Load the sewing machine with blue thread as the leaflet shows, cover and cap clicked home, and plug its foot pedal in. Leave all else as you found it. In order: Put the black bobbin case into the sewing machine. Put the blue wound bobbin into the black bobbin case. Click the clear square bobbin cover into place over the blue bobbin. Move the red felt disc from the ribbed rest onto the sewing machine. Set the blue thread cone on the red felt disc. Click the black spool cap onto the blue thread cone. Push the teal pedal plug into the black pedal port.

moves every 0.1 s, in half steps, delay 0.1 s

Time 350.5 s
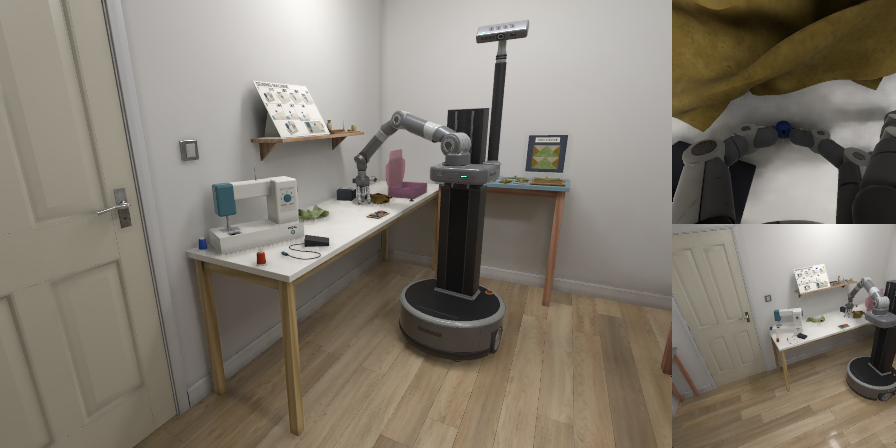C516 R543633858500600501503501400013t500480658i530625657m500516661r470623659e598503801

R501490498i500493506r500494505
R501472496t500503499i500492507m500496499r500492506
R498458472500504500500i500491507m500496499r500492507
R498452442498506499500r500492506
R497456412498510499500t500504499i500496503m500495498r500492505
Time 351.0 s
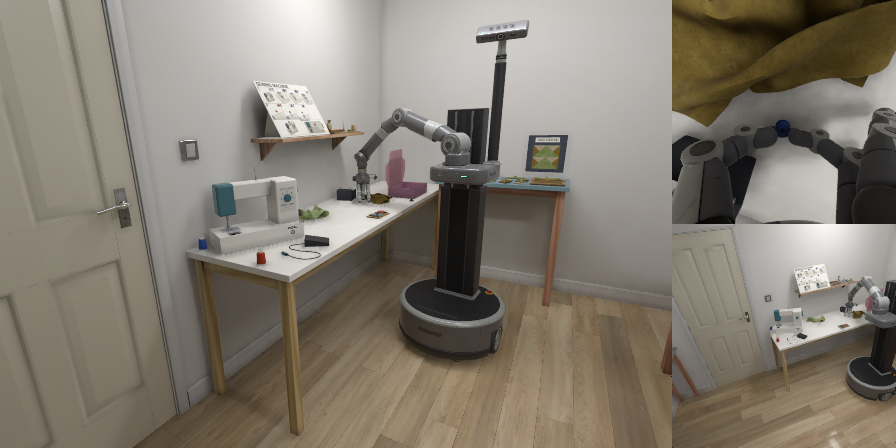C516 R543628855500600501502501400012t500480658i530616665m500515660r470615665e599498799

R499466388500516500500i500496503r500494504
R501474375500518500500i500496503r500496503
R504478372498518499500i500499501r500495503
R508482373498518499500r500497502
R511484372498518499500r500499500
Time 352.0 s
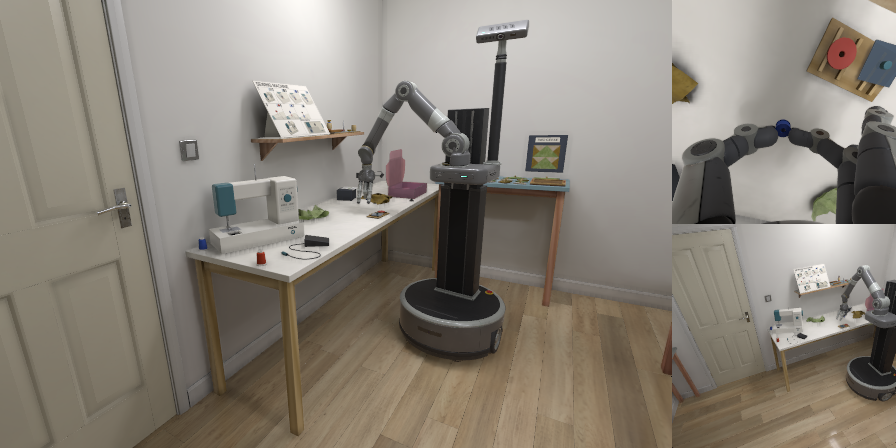C516 R546615790500600501470501405012t500480658i530610669m500516660r470604672e597465763

R513492393500516500500
R511494409498514499500
R511496427498512499500
R509498447498508499500
R504498464498504499500
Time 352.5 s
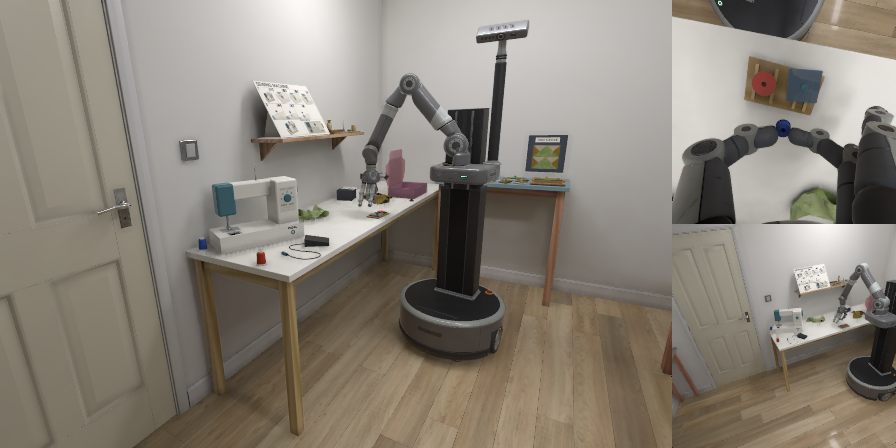C516 R549613762500600501456501410012t500480658i530610669m500516660r470600674e598459746

R502498480
hold
R500500500499500502500
hold
hold
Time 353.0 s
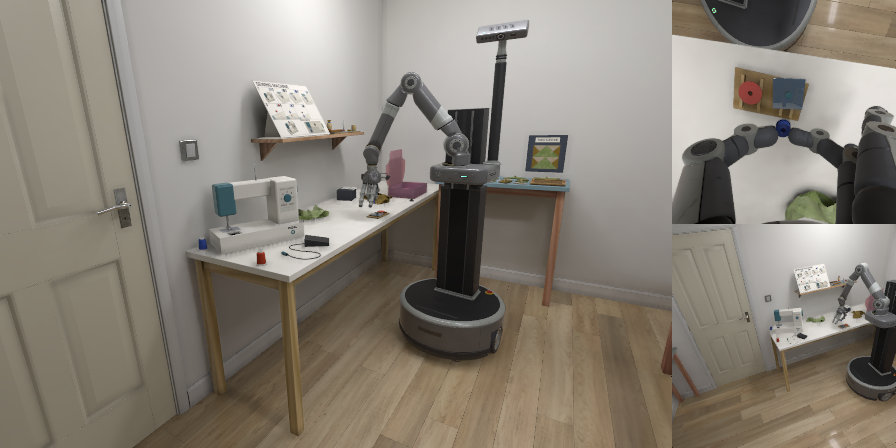C516 R550613757500600501454501411012t500480658i530610669m500516660r470600674e599458744

hold
B502500500
B508500500
B515500500
B523500499
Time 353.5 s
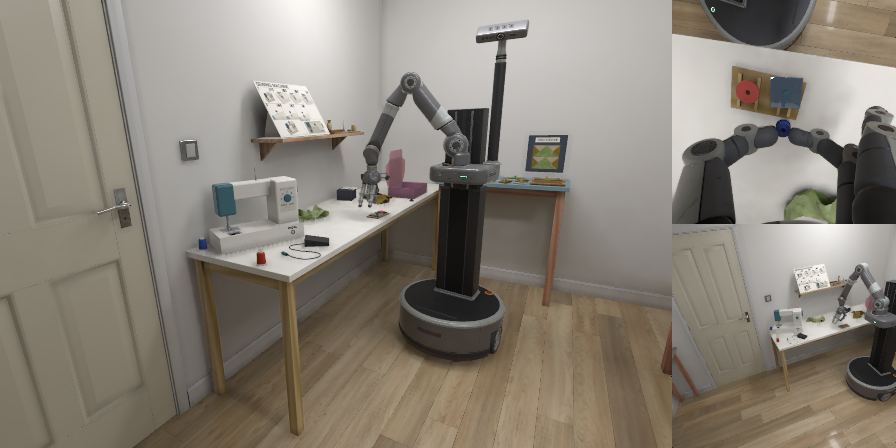C516 R549613756500600500454500411012t500480658i530610669m500516660r470600674e598458743

B530500499
B536500499
B542500499
B548500499
B553500499
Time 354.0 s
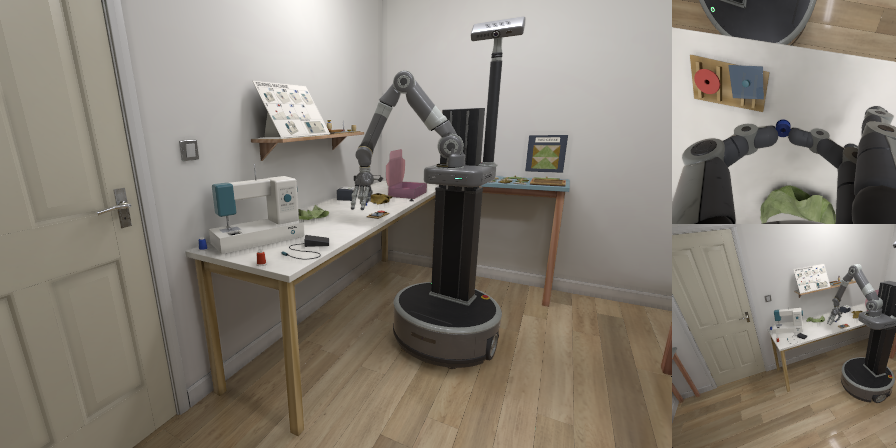C516 R537613741500600500454500411012t500480658i530610669m500516660r470600674e587458730

B558500498
B562500498
B565500499
B568500499
B570500499
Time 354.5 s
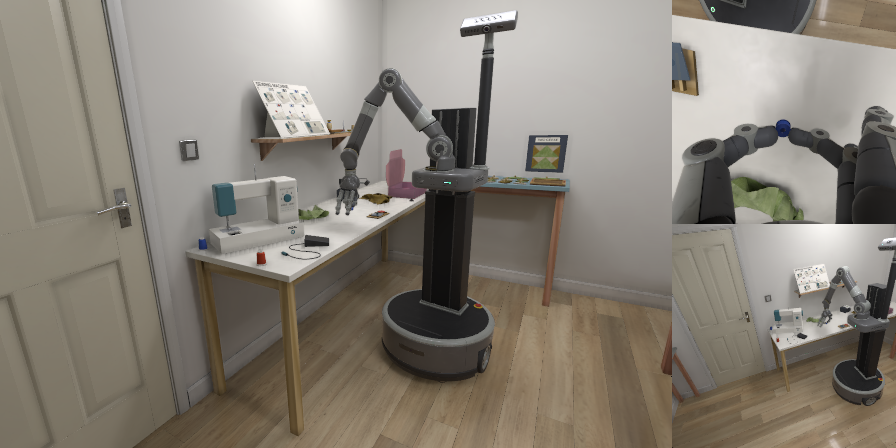C516 R515613715500600500454500411012t500480658i530610669m500516660r470600674e566458705

B571500498
B571500498
B571500499
B570500499
B568500499
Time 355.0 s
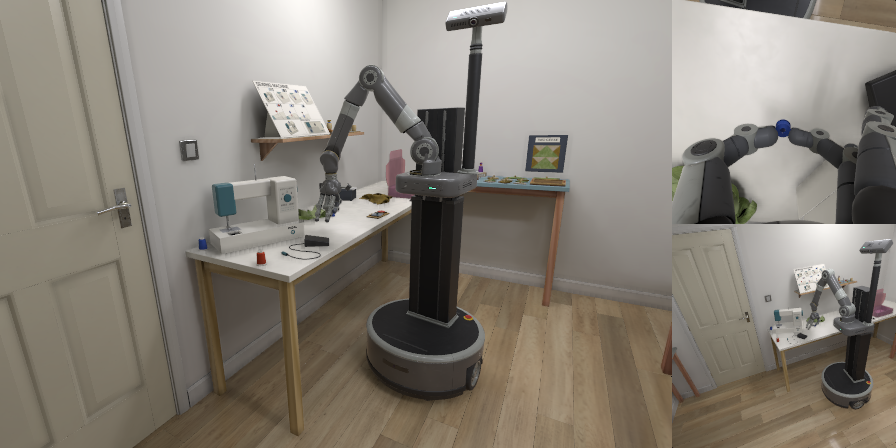C516 R490613685500600501453500412012t500480658i530610669m500516660r470600674e542458675

B565500498
B562500499
B558500499
B553500499
B548500499
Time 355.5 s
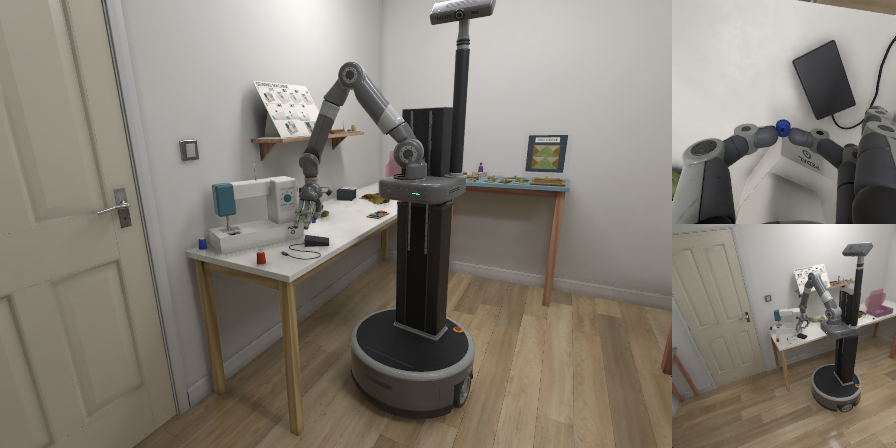C516 R470613662500600501453501412012t500480658i530610669m500516660r470600674e519458648

B543500499
B537500499
B530500499
B523500500
B516500500
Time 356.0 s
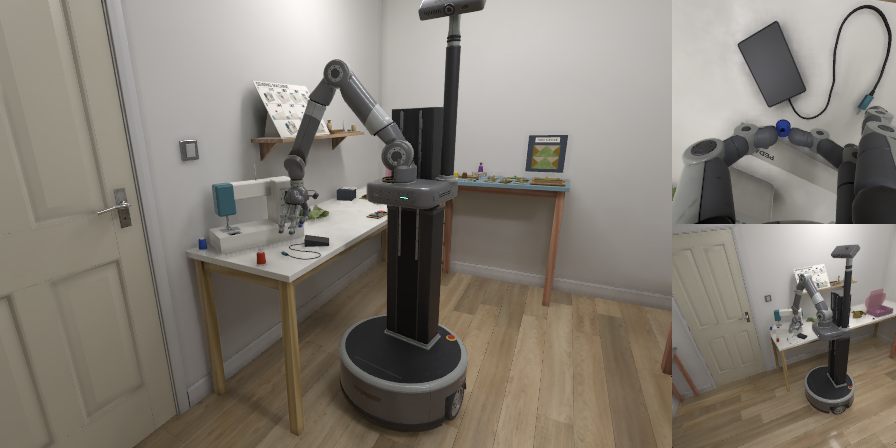C516 R455613644500600501452501412012t500480658i530610669m500516660r470600674e505458631

B509500500
hold
hold
hold
hold
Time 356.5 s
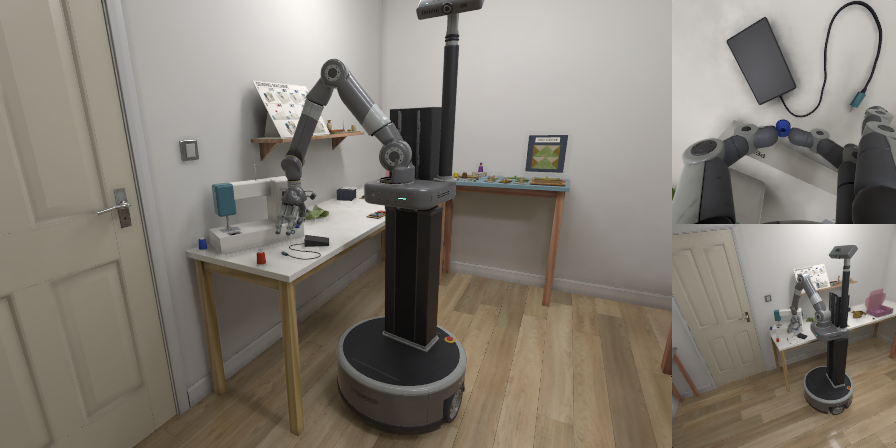C516 R453613642500600501452500412012t500480658i530610669m500516660r470600674e502458628

R485498497500504500500
R467494494500508500500
R447492489500512500500
R429490486500516500500
R408486480500520500500
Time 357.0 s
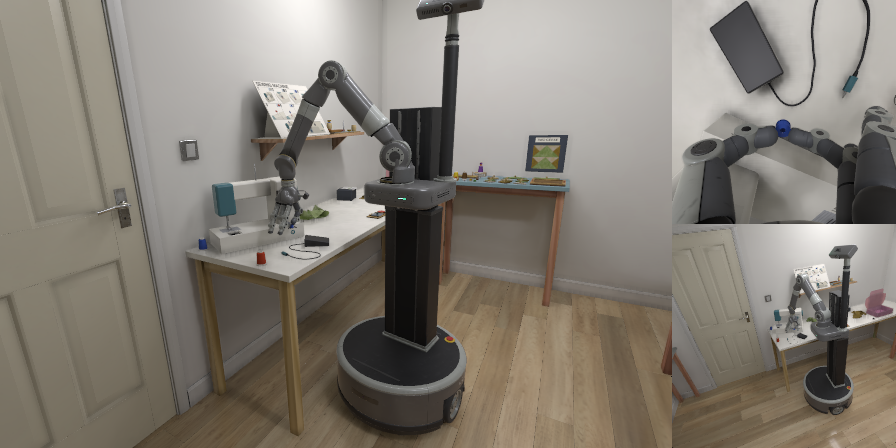C516 R446612640500600500448500415012t500480658i530610669m500516660r470600674e499460626

R395482478500524500500
R385482478500526500500
R384482480499526502500
R387482482500526503500
R390482485500524503500
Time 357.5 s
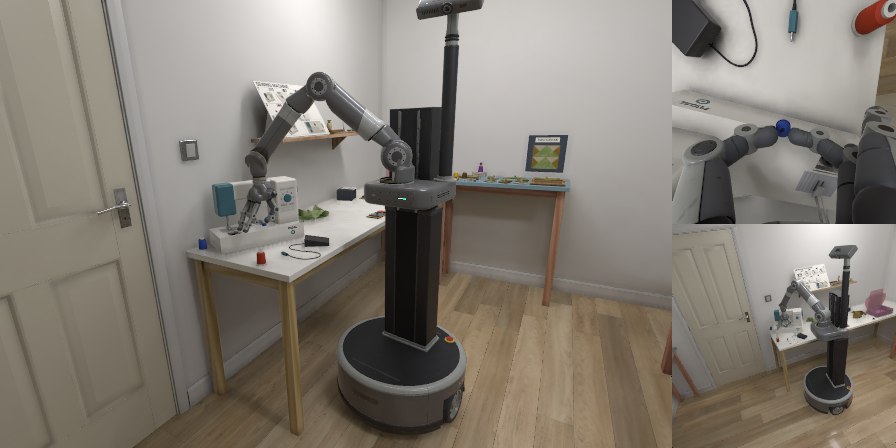C516 R418607635501600500430501429012t500480658i530610669m500516660r470600674e487470620

R398484488499520502500
R410488494499516502500
R426490496500514503500
R444490496500510503500
R460492498502508501500
